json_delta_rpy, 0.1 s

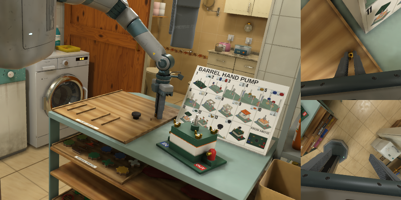R 435 -289 496, 0 0 -100, 0 -100 0, 128. L 446 592 22, 0 0 -100, 48 -88 0, 16. Camera 411 -687 530, -1 95 -32, 99 5 11

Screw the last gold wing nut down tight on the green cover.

{"left": {"position": {"x": 3.7, "y": -7.1, "z": 7.6}, "rotation": {"roll": 0.0, "pitch": 0.0, "yaw": -0.8}, "grip": 0.00}}
